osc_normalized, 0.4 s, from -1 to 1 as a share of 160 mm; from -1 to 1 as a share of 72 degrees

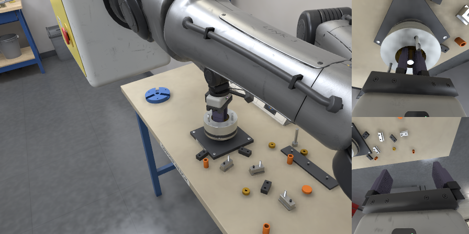R 283 -348 338, 0 0 -100, 0 -100 0, 94. L 321 28 98, 0 0 -100, -88 -48 0, 16. Base. Camera -140 -662 698, 32 75 -58, 88 -46 -11

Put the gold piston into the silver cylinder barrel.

[0.000, 0.000, 0.000, 0.000, 0.000, 0.000, -1.00, -0.002, -0.001, -0.005, 0.000, 0.000, 0.000, 0.35, 0.000, 0.000, 0.000]
